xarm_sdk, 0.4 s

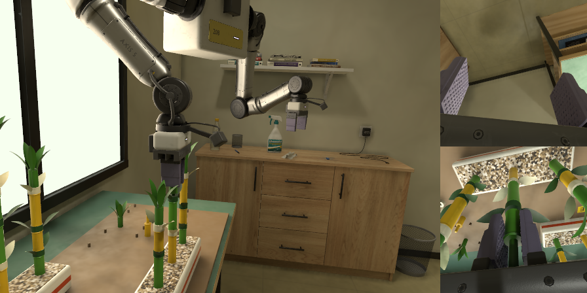R 319 -487 255, 1 0 -100, 47 -88 0, 17. L 274 263 309, 0 0 -100, 0 -100 0, 94. Base. Camera 758 -923 441, -58 79 -18, 80 60 4
right.set_servo_cartesian([318.5, -487.4, 255.2, 179.8, -0.6, 28.3])
right.set_gripper_position(154)
left.set_servo_cartesian([273.7, 263.1, 309.1, 180.0, 0.0, 0.0])
left.set_gripper_position(850)
base.move(0.0, 0.0, 0.0)

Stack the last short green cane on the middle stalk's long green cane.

right.set_servo_cartesian([316.8, -486.6, 244.2, 179.8, -0.5, 28.3])
right.set_gripper_position(0)
left.set_servo_cartesian([273.3, 263.5, 308.8, 180.0, 0.0, 0.0])
